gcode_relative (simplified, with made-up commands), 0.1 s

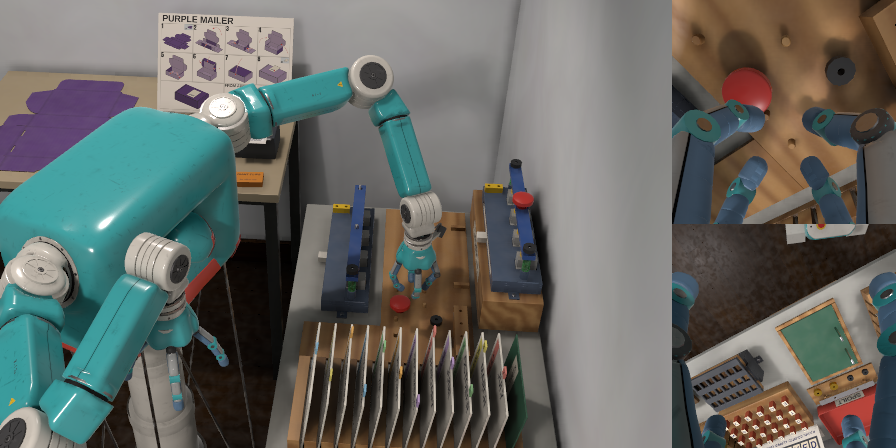R 282 -248 401, 0 0 -100, 79 62 0, 126, tips 0 -73 123, 72 0 123, 0 72 123, -72 0 123. L 424 402 99, -1 0 -100, 86 51 -1, 37, tips 0 25 123, 26 0 124, 0 -26 123, -25 0 124. Base. Camera 896 -935 1388, -35 70 -62, 89 45 1

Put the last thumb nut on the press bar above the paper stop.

T2 G91 G1 X6.7 Y0.7 Z-2.8 A-0.1 B0.0 C4.2 S37.6
